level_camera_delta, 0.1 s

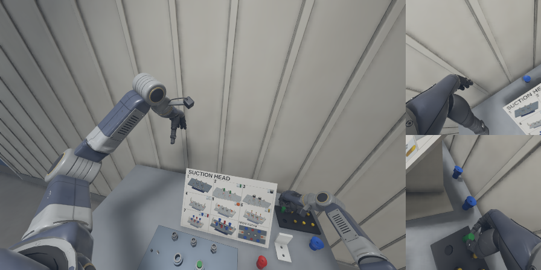R 432 714 399, 0 100 0, -41 0 91, 4, tips 15 32 123, 16 59 125, 7 44 70, -10 40 62, -21 39 56. L -102 300 483, 0 100 0, -25 0 -97, 96, tips 15 12 123, 21 -106 124, 4 -106 125, -13 -107 122, -28 -104 102. Base. Camera 767, 0 54 84, 100 0 0

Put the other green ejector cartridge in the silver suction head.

R498476496500499500496t502518494i503483493m500500497r500501497l501500498 L500500500500500500500 B500500500
